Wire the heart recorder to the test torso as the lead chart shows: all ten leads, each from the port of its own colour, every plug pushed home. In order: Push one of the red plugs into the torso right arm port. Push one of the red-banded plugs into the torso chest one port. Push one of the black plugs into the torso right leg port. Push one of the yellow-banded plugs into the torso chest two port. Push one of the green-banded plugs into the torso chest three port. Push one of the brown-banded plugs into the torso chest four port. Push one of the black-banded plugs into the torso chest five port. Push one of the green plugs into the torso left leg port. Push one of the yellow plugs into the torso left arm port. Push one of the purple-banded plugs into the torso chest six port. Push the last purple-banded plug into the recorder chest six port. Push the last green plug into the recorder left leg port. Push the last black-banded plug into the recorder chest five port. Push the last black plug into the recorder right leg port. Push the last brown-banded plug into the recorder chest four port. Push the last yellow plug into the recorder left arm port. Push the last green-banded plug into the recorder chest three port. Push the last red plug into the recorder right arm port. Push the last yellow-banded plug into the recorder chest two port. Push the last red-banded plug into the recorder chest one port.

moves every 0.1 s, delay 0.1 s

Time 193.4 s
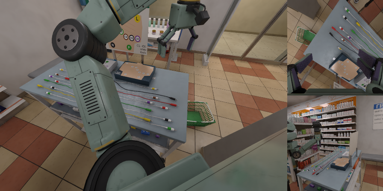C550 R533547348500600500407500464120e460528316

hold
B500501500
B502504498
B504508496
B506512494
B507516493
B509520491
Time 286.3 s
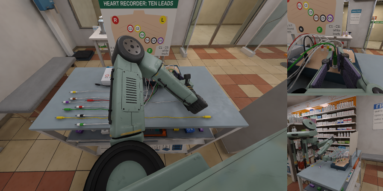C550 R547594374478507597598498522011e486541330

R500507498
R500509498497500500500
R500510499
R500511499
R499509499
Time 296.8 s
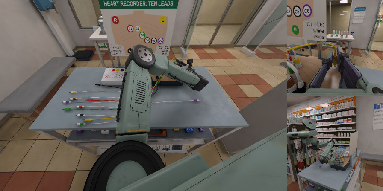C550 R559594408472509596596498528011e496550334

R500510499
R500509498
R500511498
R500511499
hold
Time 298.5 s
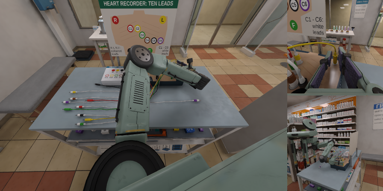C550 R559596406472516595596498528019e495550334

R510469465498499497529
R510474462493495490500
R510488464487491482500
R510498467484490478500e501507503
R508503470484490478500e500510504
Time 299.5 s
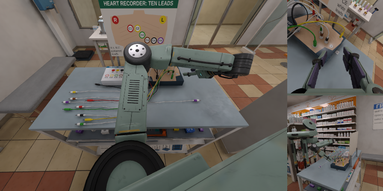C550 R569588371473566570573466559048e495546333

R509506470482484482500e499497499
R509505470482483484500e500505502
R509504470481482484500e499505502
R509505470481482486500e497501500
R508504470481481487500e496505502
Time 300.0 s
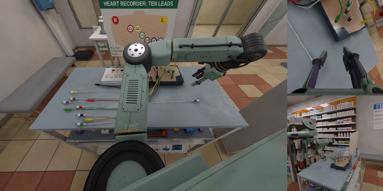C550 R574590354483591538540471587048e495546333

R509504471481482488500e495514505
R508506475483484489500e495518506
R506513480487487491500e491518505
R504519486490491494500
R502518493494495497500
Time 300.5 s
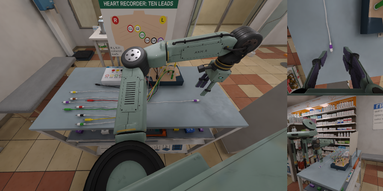C550 R579594340497600505506495600048e492552335

R501512498
R500506499
R500502500
hold
R500501500
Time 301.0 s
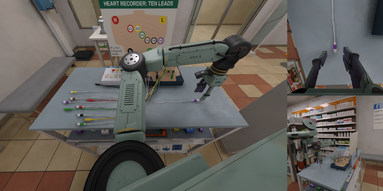C550 R579599338500600500502500600048e491557336

hold
R500500500
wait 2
R496507500500499500469
R491514499500498500500
R489518499500498499500
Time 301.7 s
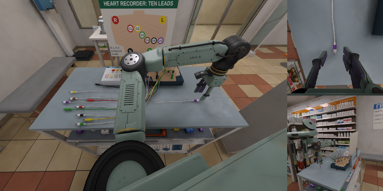C550 R579601338500600500501500600047e490557336

R489519500500498500500
R493517500500498500500
R497513499e494503500
R499511500
R500509501500500500483
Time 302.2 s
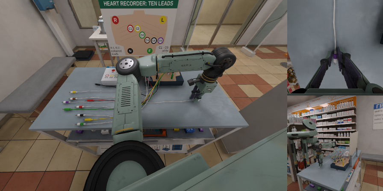C550 R574610337500600500498500600017e485562336

hold
R500502500
hold
hold
hold
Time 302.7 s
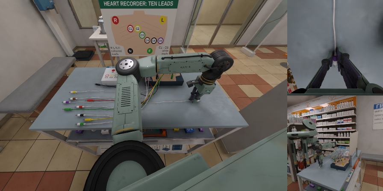C550 R574612338500600500498500600011e485563337

hold
hold
R500491500
R499478501
R499459503503502502500
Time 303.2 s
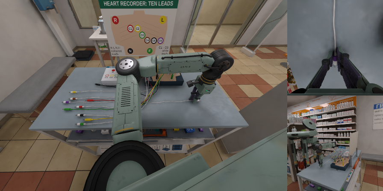C550 R574610337500600500498500600010e485562336

R498447506506505504500e511466493
R496455513512511508500e513463491
R494471519517517512500e514468491
R493485522520519514500e511475492
R493491524521519515500e508478492
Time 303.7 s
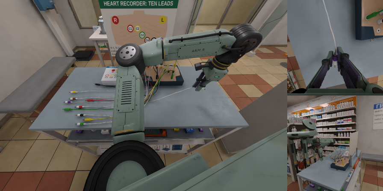C550 R572589343491598517515485598010e490547333

R493494524521519515500e505481492
R493495524520519516500e504482492
R493495524520518518500
R493494523519516519500
R493493523519515520500
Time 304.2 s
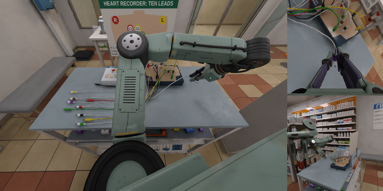C550 R568586356477579557554462575011e493537329

R493493523518514521500e507492496
R493494523518512523500e508498499
R493494522518510523500
R494493522518510524500e509498498
R494494522517509524500e507502501
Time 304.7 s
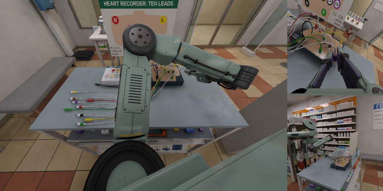C550 R564582369468542585584472546010e497532326

R493501525516508523500e504509505
R493508526515507521500e501513507
R493519523510505514500
R494525519504503505500
R496522514501501501500
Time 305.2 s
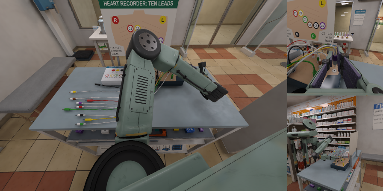C550 R561584382471506596596497529010e499537329

R498513508
R499506503500500500500
R499502501
hold
hold
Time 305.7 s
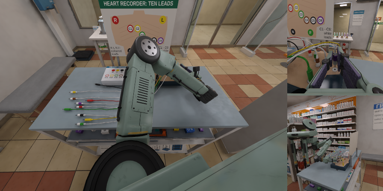C550 R559591386472504596596498528010e499542331

hold
R500500500
R500502500
R500504500
R500505500
R500505500
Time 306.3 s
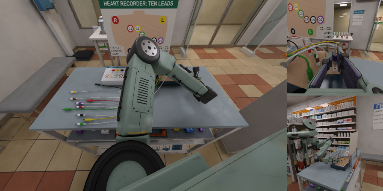C550 R559592386472504596596498528010e499542331

R500505500
R500504500
R500503500
R500503500
R500502500
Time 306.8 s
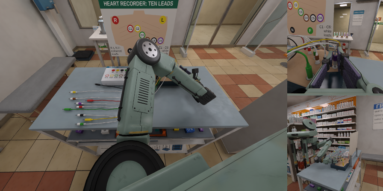C550 R559594386472504596596498528010e500544332

hold
hold
R500502499497500499500
R500502499494500499500
R501504498492500498500
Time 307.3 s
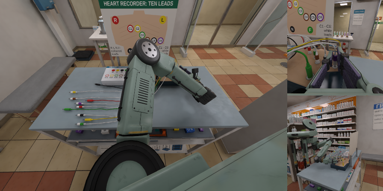C550 R559594386472506596596498528010e500544332

R501506498492500498500
R500508498493501499500
R500508499
R500509499497500500500
R500511499
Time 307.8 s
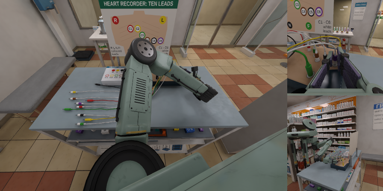C550 R559596387473513595596497528010e497544332

R500511499e502501500
hold
hold
hold
R500504499
R500501500497500500510
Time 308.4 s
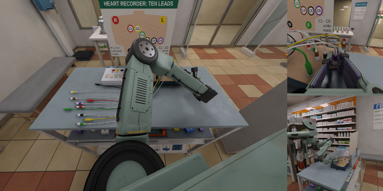C550 R559597387472513595596498528010e498544332

R500500500498500500508
hold
hold
R500499498
R503498491
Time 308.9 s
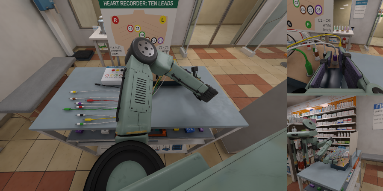C550 R559596386472515595596498528019e497543331

R506493481
R508477473501501499500
R510459469503502498529
R510446478510506496500e493480491
R511439489518510494500e482495498
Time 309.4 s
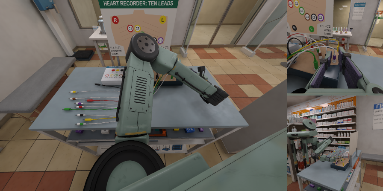C550 R563587375475514596596496526019e498538329

R510437497522513492500e474509504
R508435499525514491500e470516507
R505434497526513489500e471520507
R503435492526513488500e473524507
R499436487526511487500e478527507
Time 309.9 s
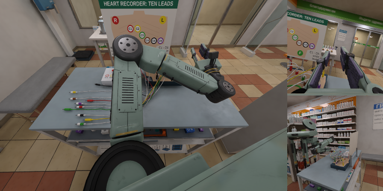C550 R568556372494482598598478502031e485542330

R495436481526509486500e483532508
R491438477525508485500e487530507
R487439474524507484500e492520504
R484441471523506483500e498515503
R481443470522506482500e501521505
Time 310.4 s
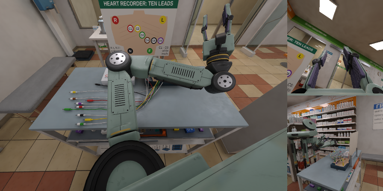C550 R565518361500438579585459468048e477556334

R476445470522506480500e506525506
R471448469522506478500e509520505
R467453468520505477500e511513504
R462455469519505476500e515509503
R460460472518505475500e517507503
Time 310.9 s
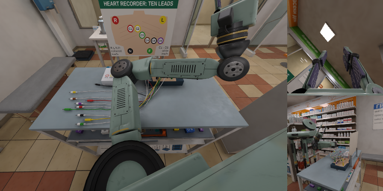C550 R551489345478417552562447442048e481565336

R456464474518505474500e520508503
R452470478516505473500e522505502
R450475483514505473500e522505502
R446480486514505472500e524504501
R444486490512504472500e524502500
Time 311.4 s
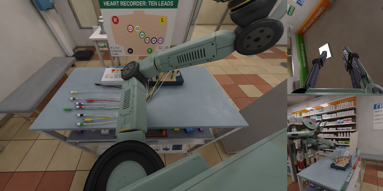C550 R527471332443424531528446421048e492568338

R442493496510503472500e527503499
R439498500509503471500e527500498
R439505505508502471500e526498497
R438511509507502471500e529500496
R439517512505501471500e524498496
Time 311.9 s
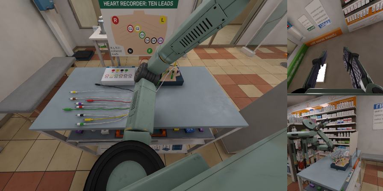C550 R494467330412459525496456410048e505569337

R440523513503500472500e518494496
R442528514502500473500e519493495
R444532515501500474500e517491495
R447536514499499475500e512492496
R450539513498498476500e513490495
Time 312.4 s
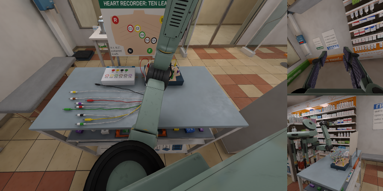C550 R462480336403505524475470408048e516566335

R453543511498498477500e508489496
R455546509498498477500e504489497
R458549507497498478500e500489498
R459551506496498478500e498487498
R462553504495498478500e497486498
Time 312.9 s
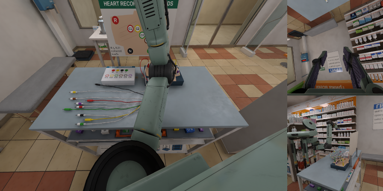C550 R436504341414547520467479408048e519560333

R466554501495499479500e493487499
R470556498495499479500e493486498
R472558496495499478500e487488500
R476560493495499478500e487485499
R479561490495500478500e486485499
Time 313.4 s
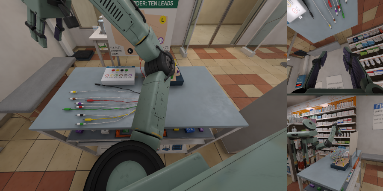C550 R418534341440579513462486408048e515553332

R484559488495501479500e481492501
R486561486495500479500e474499504
R488560485495500479500e471503505
R489560485496501479500e472493501
R491559486496501482500e476494500
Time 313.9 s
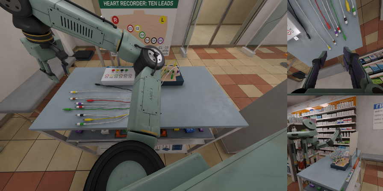C550 R409568334476597505458494409048e503550334

R493554489497501486500e478504502
R496547493498500491500e485513504
R498536497499500496500e494514504
R499524499
R500514500
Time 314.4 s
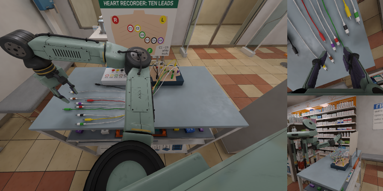C550 R405595329500600500456500410048e494552335

R500507500
hold
hold
R500500500
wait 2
R503500501500494500469
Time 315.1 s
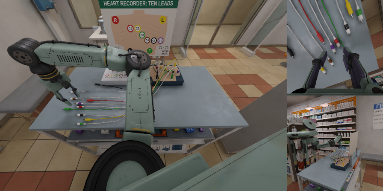C550 R405599329500600500456500410048e494555335

R507500502500486500500
R510500503500480500500
R511500504500477499500e509504501
R509501503500481499500e509493498
R506502502500487500500e509489497
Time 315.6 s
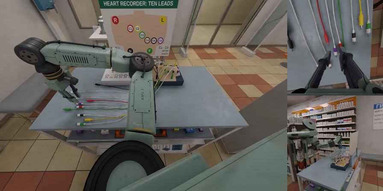C550 R409600331500600500486500401020e497557336

R503507501500493500500e506494498
R501514500
R500518500
R500518500
R500516500
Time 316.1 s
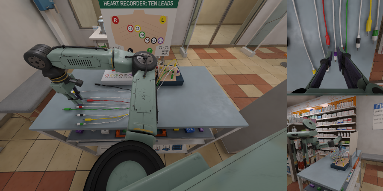C550 R411606331500600500495500400017e500556335

R500514500
R500511500
R500510499
hold
R500502500500500500483
